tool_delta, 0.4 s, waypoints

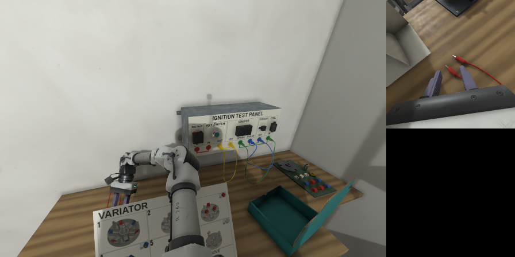R -337 577 384, -11 78 -62, -98 3 21, 43. Base. Camera 633, 0 41 91, 100 0 0

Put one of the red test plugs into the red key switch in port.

R500508510504500491500 B500500500
